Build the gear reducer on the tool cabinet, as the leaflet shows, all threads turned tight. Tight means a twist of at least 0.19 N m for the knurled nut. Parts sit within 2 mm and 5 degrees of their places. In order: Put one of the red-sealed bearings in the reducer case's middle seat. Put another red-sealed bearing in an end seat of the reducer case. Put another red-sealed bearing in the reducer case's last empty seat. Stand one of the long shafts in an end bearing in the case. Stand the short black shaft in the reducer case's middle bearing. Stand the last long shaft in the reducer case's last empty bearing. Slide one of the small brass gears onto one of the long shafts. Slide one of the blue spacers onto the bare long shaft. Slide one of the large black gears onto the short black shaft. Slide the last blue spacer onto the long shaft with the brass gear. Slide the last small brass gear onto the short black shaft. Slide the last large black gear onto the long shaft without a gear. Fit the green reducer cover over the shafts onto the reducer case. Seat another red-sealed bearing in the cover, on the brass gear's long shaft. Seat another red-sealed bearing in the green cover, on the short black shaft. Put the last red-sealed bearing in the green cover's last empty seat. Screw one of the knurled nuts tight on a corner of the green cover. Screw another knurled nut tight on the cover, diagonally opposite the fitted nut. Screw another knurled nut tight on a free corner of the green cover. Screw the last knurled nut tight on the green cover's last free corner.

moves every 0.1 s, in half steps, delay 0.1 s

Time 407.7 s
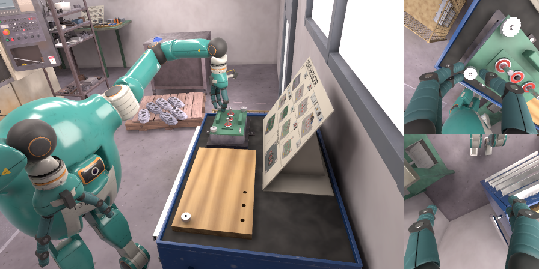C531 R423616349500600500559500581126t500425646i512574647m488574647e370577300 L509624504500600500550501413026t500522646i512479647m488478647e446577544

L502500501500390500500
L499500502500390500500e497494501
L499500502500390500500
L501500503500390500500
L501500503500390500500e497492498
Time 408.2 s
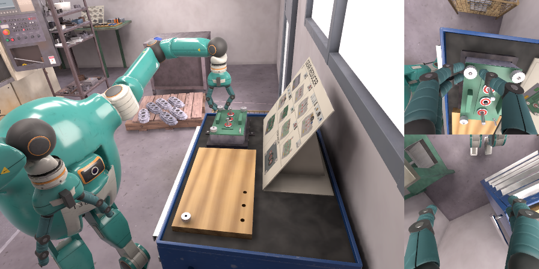C531 R423616349500600500559500581126t500425646i512574647m488574647e369577300 L509624505500600500600500498026t500522646i512479647m488478647e446575544

L499500502500390500500
L500500500500390500500e497494498
L499500502500390500500
L499500502500390500500e496492500
L497498501500390500500
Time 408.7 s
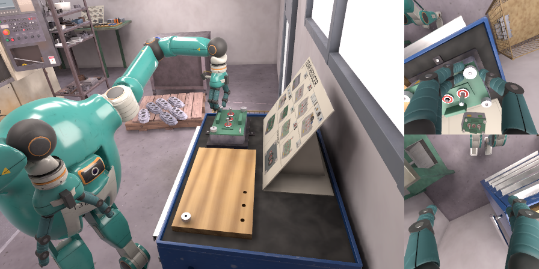C531 R423616349500600500559500581126t500425646i512574647m488574647e370577300 L509625505500600500554500584026t500522646i512479647m488478647e444572543

L498500499500390500500e497490498
L498502499500390500500
L498500499500392500500t500495500i500504500m500505500e497490498
L497498501500410500500t500494500i500505500m500506500
L498500499500434500500t500494500i500505500
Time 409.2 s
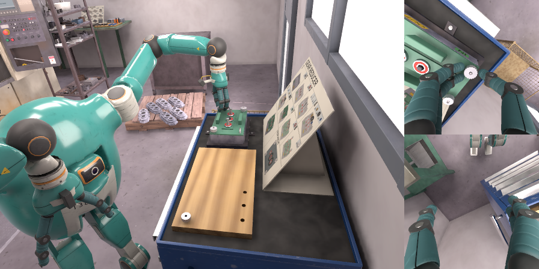C531 R423616349501600500559500581126t500425646i512574647m488574647e369577300 L509624505500600500458500591023t500520646i512480647m488480647e443569543

L500500500500462500500t500494500i500505500m500506500
L500500500t500496499i500502500m500503499
Lt500490496i500506498m500508497
Lt500484492i500511495m500512494
L500500500500504500500t500482491i500513494m500514494
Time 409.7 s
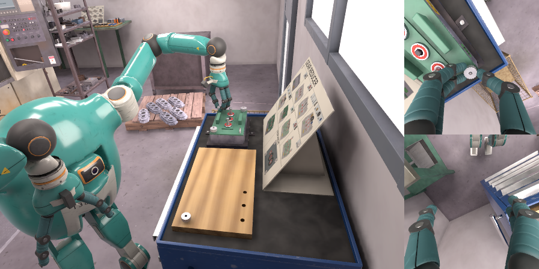C531 R423616349500600500559500581126t500425646i512574647m488574647e369577300 L508624505500600500438500578016t500517646i512483647m488484647e443568542

L500500500500526500500t500482492i500513495m500514495
L502500501500552500500e502512504
L502500501500578500500
L503500499500598500500
L503500499500608500500e505514503
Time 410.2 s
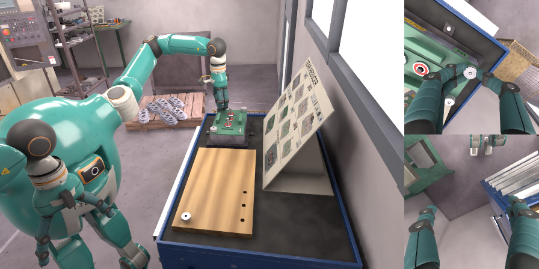C531 R423616349500600500559500581126t500425646i512574647m488574647e370577300 L509625505500600500478500598014t500516645i512484646m488484647e443569543

L503500499500610500500
L501500498500610500500
L501500498500612500500e505512503
L501500498500612500500
L500500500500610500500
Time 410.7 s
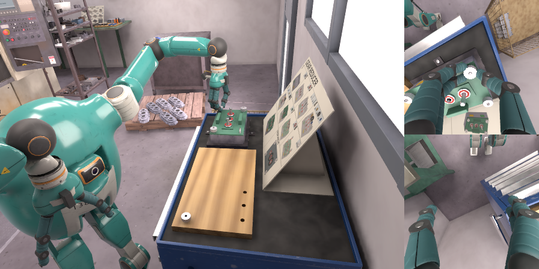C531 R423616349501600500559500581126t500425646i512574647m488574647e370577300 L509625505500600500573500569014t500516645i512484646m488484647e445572543

L500500500501610498500e503512502
L500500500501610498500
L500500500500610500500
L500500500500610500500e506510502
L500500500500610500500
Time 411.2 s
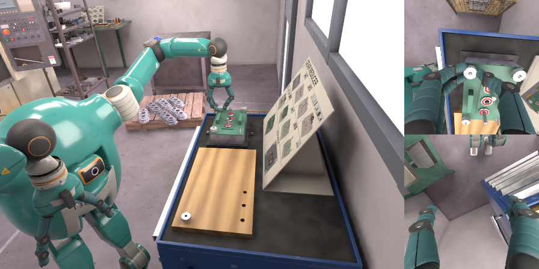C531 R423616349500600500559500581126t500425646i512574647m488574647e370577300 L509625504500600500596500474014t500516645i512484646m488484647e445575544

L500500500501610498500
L497500501501610498500e502510501
L499500502500610500500
L499500502500610500500e503512502
L499500502500610500500
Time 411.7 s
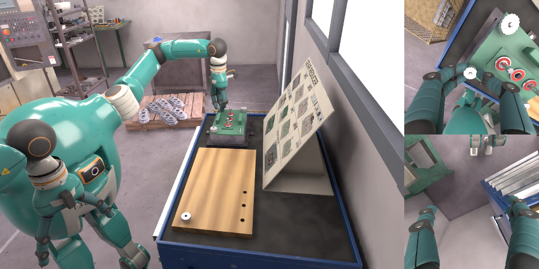C531 R423616349500600500559500581126t500425646i512574647m488574647e370577300 L509625504499600500528500404014t500516645i512484646m488484647e446577544

L499500502500610500500
L499500502500610500500e501510503
L501500503498610499500
L501500503498612499500
L501500503501610498500e502510501
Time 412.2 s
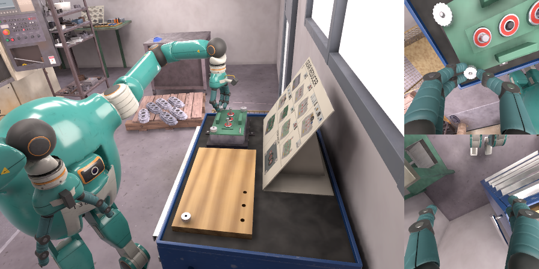C531 R423616349500600500559500581126t500425646i512574647m488574647e369577300 L508625504500600500432500427014t500516645i512484646m488485647e446579545

L501500503501610498500
L501500503500610500500e502510501
L501500503500608500500t500486495i500510497m500510497
L502500501500590500500t500495498i500503499m500503499
L502500501500562500500t500501500i500499500m500499500e503506499
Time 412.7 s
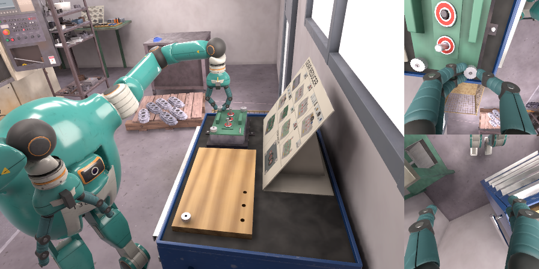C531 R423616349500600500559500581126t500425646i512574647m488574647e370577300 L508625505500600500402500518015t500516646i512484646m488485647e447582545

L500500500500512500500t500502500i500498500m500498500
L500500500500462500500t500503500i500497500m500497500
L501500498500424500500t500504500i500496500m500496500e500494500
L499500497500400500500i500496500
L499500497500392500500i500498500e501494498
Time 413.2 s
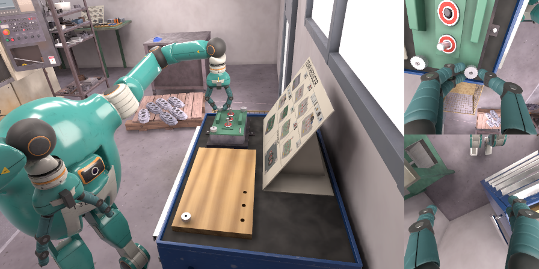C531 R423616349501600500559500581126t500425646i512574647m488574647e369577300 L508624505500600500400500496023t500521646i512480647m488481647e447582545

L501500498499390502500m500498500
L503498499500390500500
L501500498500390500500e498494499
L501500498500390500500
L502500501500390500500e500496500
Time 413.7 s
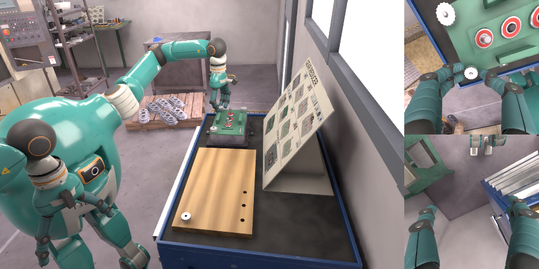C531 R423616349500600500559500581126t500425646i512574647m488574647e370577300 L508625504500600500451500413026t500522646i512479647m488478647e447579545

L502500501500390500500
L501500498500390500500
L501500498500390500500e499494497
L502500501500390500500
L501500503500390500500
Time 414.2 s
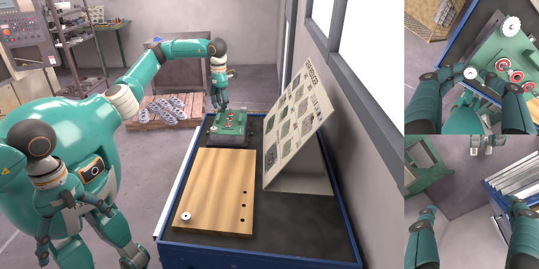C531 R423616349500600500559500581126t500425646i512574647m488574647e370577300 L509624504500600500550500413026t500522646i512479647m488478647e446577544

L501498503500390500500e497492501
L502500501500390500500
L502500501500390500500e498494499
L501502503500390500500
L499500502500390500500e496494500
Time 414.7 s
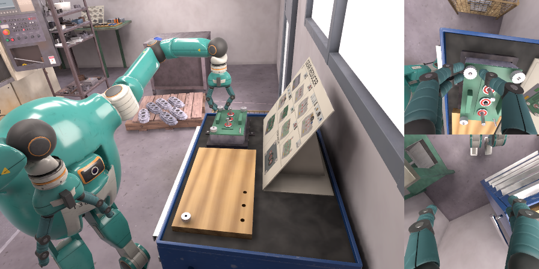C531 R423616349500600500559500581126t500425646i512574647m488574647e369577300 L509625505500600500600500498026t500522646i512479647m488478647e446575544

L499498502500390500500
L499500502500390500500
L499500502500390500500e497492498
L498500499500390500500
L498500499500390500500e497492498
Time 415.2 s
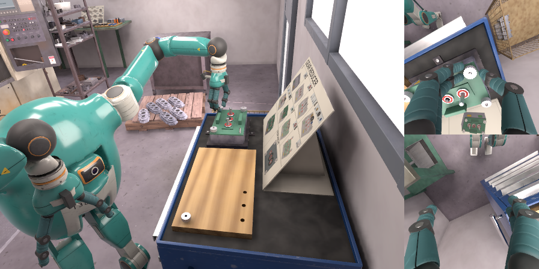C531 R423616349500600500559500581126t500425646i512574647m488574647e369577300 L509624505500600500554500584026t500522646i512479647m488478647e445572543

L499500502500390500500
L499500502500390500500e495490497
L497500501500392500500t500495500i500504500m500505500
L498500499500410500500t500494500i500505500m500506500e497494498
L498500499500432500500t500494500i500505500
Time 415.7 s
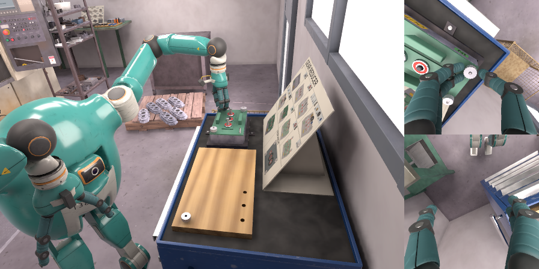C531 R423616349500600500559500581126t500425646i512574647m488574647e370577300 L508624505500600500458499591023t500520646i512480647m488480647e443569542

L500500500500462500500t500494500i500505500m500506500
L500500500t500498499i500501500m500502499
Lt500492496i500505498m500507497
Lt500486493i500510496m500511495
L500500500500504500500t500482492i500513495m500514495
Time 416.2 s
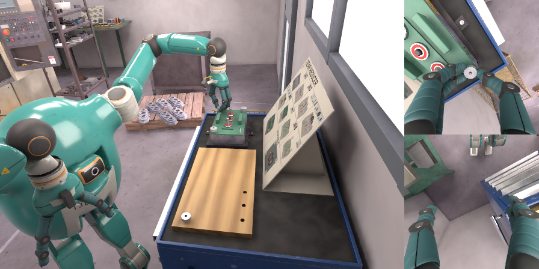C531 R423616349500600500559500581126t500425646i512574647m488574647e370577300 L508625505500600500438499578016t500517646i512483647m488484647e443568542

L500498500500526500500
L502498501500552500500m500513495
L502498501500578500500i500513495e504512505
L502498501500598500500
L503500499500608500500
